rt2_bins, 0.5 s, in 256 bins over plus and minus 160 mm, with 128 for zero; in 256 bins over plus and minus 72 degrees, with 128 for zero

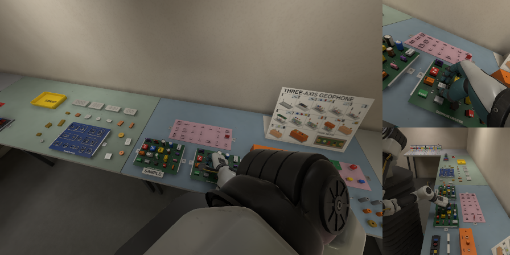R 220 -315 52, 30 17 -94, 58 -81 4, 17, tips 16 30 124, 27 60 125, 9 63 125, -10 43 57, -22 41 52. Base. Head -41 52. Camera 45 -54 737, 47 -41 -78, -66 -75 0

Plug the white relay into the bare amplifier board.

0 129 130 133 119 142 126 210 127 129 128 126 128 128 127 127 128 128 126 133 127 128 131 128 128 128 128 128
